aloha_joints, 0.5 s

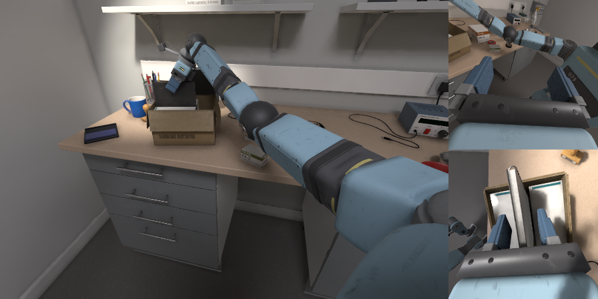R joints 81 24 -19 35 -125 93 -52, 866 -451 1198, 38 44 -81, 75 -66 0, 46. L joints 62 12 -25 96 -64 78 -25, 547 32 1359, -33 -94 -8, -94 32 13, 94. Torso joints 317. Camera 134 -60 1409, 63 -57 -53, -67 -74 0
[1.091, 0.207, -0.433, 1.674, -1.119, 1.365, -0.438, 1.00, 1.418, 0.421, -0.333, 0.608, -2.186, 1.630, -0.901, 0.49, 0.317]

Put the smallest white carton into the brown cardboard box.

[1.090, 0.207, -0.435, 1.674, -1.121, 1.364, -0.438, 1.00, 1.326, 0.501, -0.255, 0.910, -2.186, 1.726, -0.734, 0.79, 0.317]
